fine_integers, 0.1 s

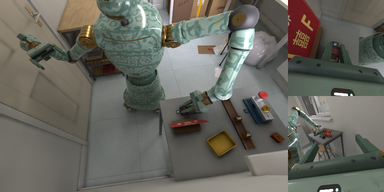R 358 -344 299, 49 87 -7, 87 -49 6, 110. L 459 320 38, 16 -72 -67, -97 -23 1, 23. Base. Camera 784 204 732, -49 -14 -86, -11 99 -9
35819,-34356,29926,-16277,-10148,-15710,11000,45855,32037,3840,19554,-15298,8512,2268,0,0,0

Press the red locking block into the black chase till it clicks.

35792,-34383,29898,-16271,-10148,-15717,11000,45804,32051,3993,19587,-15277,8464,1330,-1,-2,-2
